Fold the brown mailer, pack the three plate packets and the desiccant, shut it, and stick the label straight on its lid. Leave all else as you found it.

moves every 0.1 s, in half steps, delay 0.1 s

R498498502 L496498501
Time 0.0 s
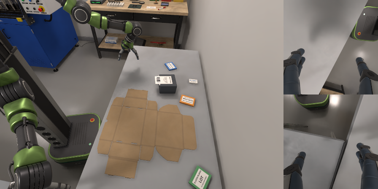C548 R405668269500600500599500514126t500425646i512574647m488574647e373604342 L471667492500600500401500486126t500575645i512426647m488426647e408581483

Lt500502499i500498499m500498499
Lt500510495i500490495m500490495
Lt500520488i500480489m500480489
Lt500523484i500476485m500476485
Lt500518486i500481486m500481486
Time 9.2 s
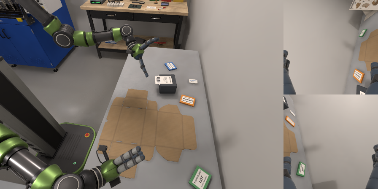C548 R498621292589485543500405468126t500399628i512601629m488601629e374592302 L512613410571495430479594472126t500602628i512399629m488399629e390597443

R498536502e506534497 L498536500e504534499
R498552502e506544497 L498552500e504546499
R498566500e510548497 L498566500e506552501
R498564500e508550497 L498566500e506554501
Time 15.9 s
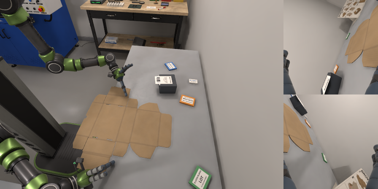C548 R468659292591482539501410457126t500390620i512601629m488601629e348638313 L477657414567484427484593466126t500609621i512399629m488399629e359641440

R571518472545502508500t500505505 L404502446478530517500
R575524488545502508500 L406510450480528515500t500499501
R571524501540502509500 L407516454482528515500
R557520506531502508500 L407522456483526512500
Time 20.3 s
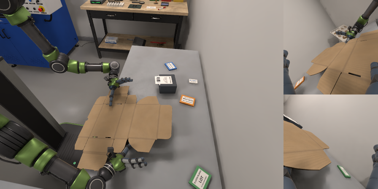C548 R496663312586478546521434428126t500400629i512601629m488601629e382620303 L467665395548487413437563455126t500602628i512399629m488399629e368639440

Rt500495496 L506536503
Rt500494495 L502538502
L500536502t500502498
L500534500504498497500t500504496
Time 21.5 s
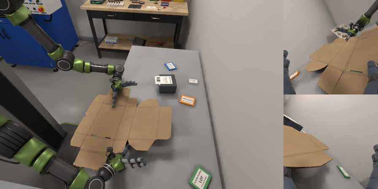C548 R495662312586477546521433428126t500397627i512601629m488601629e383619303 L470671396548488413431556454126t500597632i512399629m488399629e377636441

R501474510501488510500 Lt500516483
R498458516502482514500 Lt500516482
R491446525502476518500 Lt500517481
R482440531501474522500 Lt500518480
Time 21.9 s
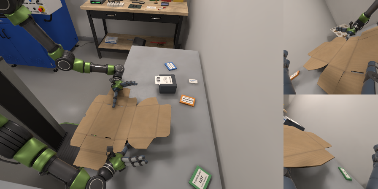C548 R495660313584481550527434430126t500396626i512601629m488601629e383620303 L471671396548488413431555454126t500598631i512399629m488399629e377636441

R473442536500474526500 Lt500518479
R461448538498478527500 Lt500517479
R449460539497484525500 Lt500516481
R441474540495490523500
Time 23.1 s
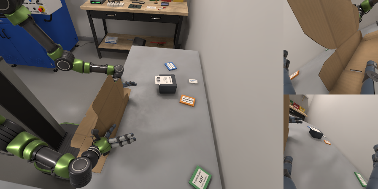C548 R477651329576503565552438441126t500401629i512601629m488601629e363633313 L470672396548488413431556454126t500596634i512399629m488399629e376637441

Lt500513484
Lt500511486
Lt500510487
R496502503t500496496
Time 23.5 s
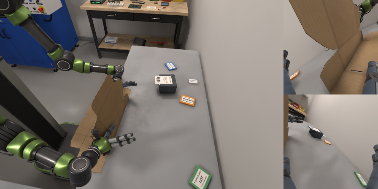C548 R477652329576503564552438441126t500396626i512601629m488601629e363633314 L470671396548488413431556454126t500599631i512399629m488399629e376637441

R487508506498502498500
R473516512495506495500 Lt500513486
R452524521488510489500 Lt500518483
R437528527482512486500 Lt500518482
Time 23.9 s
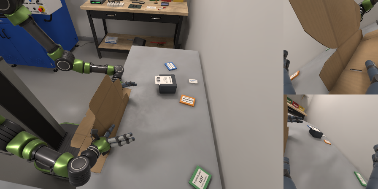C548 R475653329577502564551437441126t500396626i512601629m488601629e361634315 L470672396548488413432557454126t500594633i512399629m488399629e376637441

R431530529478510485500t500497497 Lt500517480
R437530529476508487500 Lt500516483
R451530523479504491500 Lt500514484
R464532517483502494500 Lt500513484
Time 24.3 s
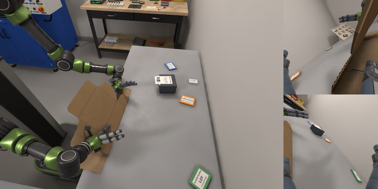C548 R466657333581503559542428445126t500396626i512601629m488601629e347639320 L471671396549487414433558454126t500595634i512399629m488399629e376637441

R474534514490500497500 Lt500515482
R481534511494500499500 Lt500513484
R487528508496500499500t500486487 Lt500514484
Rt500482483 Lt500514484
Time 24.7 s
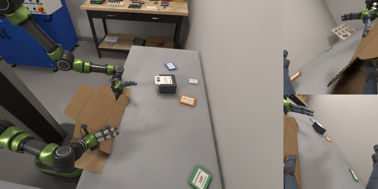C548 R462659335582504557539423449126t500408635i512601629m488601629e342640322 L470672396549487413433558454126t500595634i512399629m488399629e376636441

Rt500478480 Lt500514484
Rt500476477 Lt500514483
R491520505496498501500t500476475 Lt500513485
Rt500475473 Lt500514484
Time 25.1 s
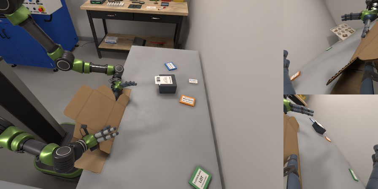C548 R462660335582503557538423449126t500407636i512601629m488601629e342640323 L470672396548488413432558454126t500593635i512399629m488399629e376637441

Rt500475472 Lt500514483
Rt500476473 Lt500515485
Rt500477474 Lt500516484
Rt500478476 Lt500517482
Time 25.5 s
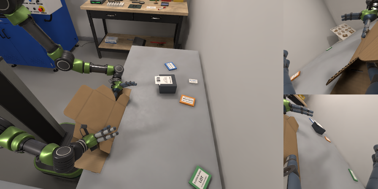C548 R462659335582502557538423449126t500406635i512601629m488601629e342640323 L471671396549487413433558454126t500595633i512399629m488399629e376637441

Rt500480477 Lt500516481
Rt500481478 Lt500515483
Rt500482479 Lt500513484
Rt500482480
Rt500484481
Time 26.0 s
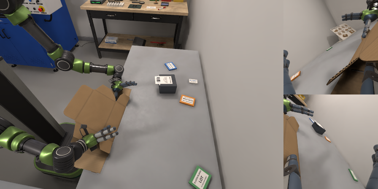C548 R462660335582503557538423449126t500407636i512601629m488601629e341640323 L471671396549487414433558454126t500595634i512399629m488399629e376637441

Rt500484482 Lt500514486
Rt500484482 Lt500518483
Rt500481480 Lt500520482
R495516505t500480481 Lt500520479
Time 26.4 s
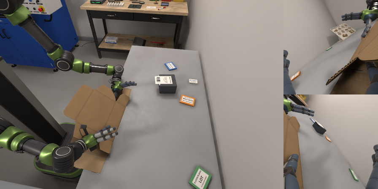C548 R461660335582503557538423449126t500411636i512601629m488601629e341641323 L470672396549487414433558454126t500595633i512399629m488399629e376637441

Rt500479480 Lt500519479
Rt500480478 Lt500517481
Rt500482481 Lt500514483
Rt500484482 Lt500513484
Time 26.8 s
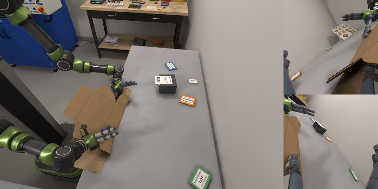C548 R461660335582504557539423450126t500408637i512601629m488601629e341640323 L471671396549487414433558453126t500596634i512399629m488399629e376637441

Rt500484481 Lt500512485
Rt500483482 Lt500516481
Rt500481482 Lt500514483
Rt500479481 Lt500514484
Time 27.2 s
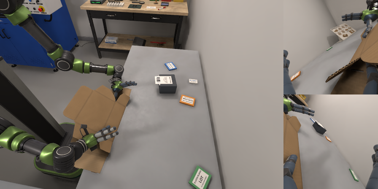C548 R462660335582504557539423450126t500409634i512601629m488601629e342640323 L471672396549487414433558454126t500595634i512399629m488399629e376637441

Rt500478478 Lt500514483
Rt500478477 Lt500514484
Rt500481479 Lt500513484
Rt500482480 Lt500513484
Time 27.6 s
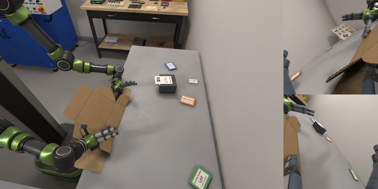C548 R462660335582503557538423450126t500407636i512601629m488601629e342640323 L471671396549487414433558454126t500595634i512399629m488399629e376637441

Rt500484482 Lt500514484
Rt500484482 Lt500514483
Rt500482480 Lt500514485
Rt500481482 Lt500516483
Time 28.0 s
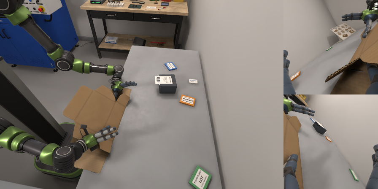C548 R461661335582504557539423450126t500410635i512601629m488601629e341640323 L471672396549487414433558454126t500595633i512399629m488399629e376637441

Rt500480481 Lt500516482
Rt500480479 Lt500514484
Rt500483481 Lt500512486
Rt500484482 Lt500514484
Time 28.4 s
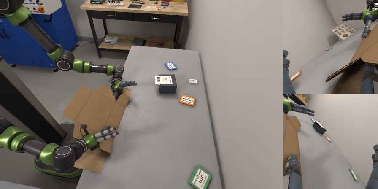C548 R461660335582504557538423450126t500408637i512601629m488601629e341640323 L471672396549487414433558454126t500595634i512399629m488399629e376637441

Lt500514484
Rt500483481 Lt500515485
Rt500481482 Lt500517482
Rt500480480 Lt500516481
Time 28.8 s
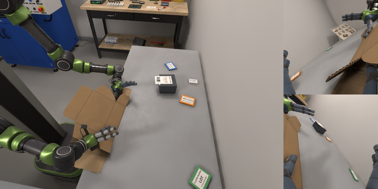C548 R462660335582503557538423450126t500409635i512601629m488601629e341640323 L471671396549487414433558454126t500595634i512399629m488399629e376637441

Rt500480478 Lt500515482
Rt500482481 Lt500514483
Rt500484482 Lt500512485
Lt500512485
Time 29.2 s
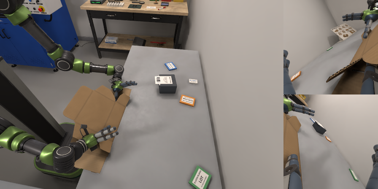C548 R462660335582503557538423450126t500408637i512601629m488601629e341640323 L471671396549487414433558453126t500596633i512399629m488399629e376637441

Rt500483481
Rt500481482 Lt500514486
Rt500480481 Lt500518484
Rt500481479 Lt500518483
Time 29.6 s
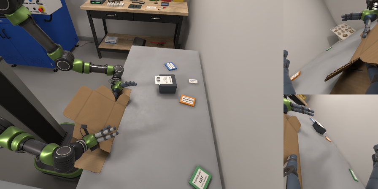C548 R462660335582503557538423450126t500408637i512601629m488601629e341640323 L471672396549487414433558454126t500595633i512399629m488399629e376637441

Rt500482480 Lt500519480
Rt500484482 Lt500518480
Rt500484482 Lt500519479
Rt500482481 Lt500515483
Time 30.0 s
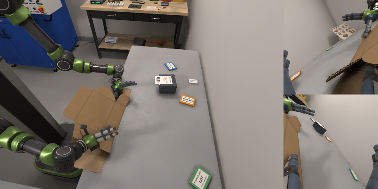C548 R461661335582504557538423450126t500409636i512601629m488601629e341640323 L471671396549487414433558453126t500595634i512399629m488399629e376637441

Rt500481482 Lt500512485
Rt500479481 Lt500512485
Rt500479479 Lt500514483
Rt500480478 Lt500514486
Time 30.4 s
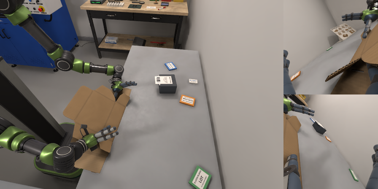C548 R462660335582503557538422450126t500407636i512601629m488601629e341640323 L470672396549487414433558454126t500593633i512399629m488399629e376637441

Rt500482480 Lt500517483
Rt500484481 Lt500516482
Rt500485482 Lt500517482
Rt500484482 Lt500517481
